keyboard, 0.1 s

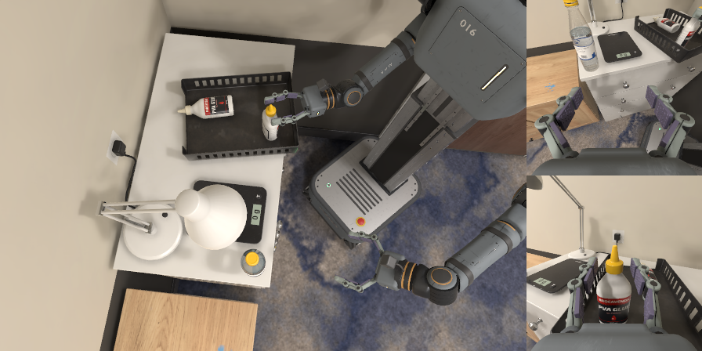R 28 982 499, -96 -7 -28, -28 0 96, 56. L 200 985 98, -82 47 33, 37 0 93, 102. Camera 2077, 0 95 30, 100 0 0

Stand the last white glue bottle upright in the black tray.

R> a1 r3
